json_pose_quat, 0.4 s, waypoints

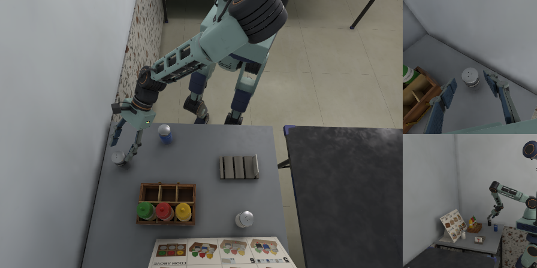R 611 -162 123, 67 -19 -71, -27 -96 0, 71. Base. Camera 759 194 872, -39 -16 -91, -43 90 3
{"arm": {"position": [0.611, -0.162, 0.123], "rotation": [0.053, 0.917, -0.126, 0.375], "gripper": 0.071}, "base": [0.000, 0.000, 0.000]}

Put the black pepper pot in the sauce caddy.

{"arm": {"position": [0.633, -0.168, 0.102], "rotation": [0.053, 0.917, -0.126, 0.376]}}
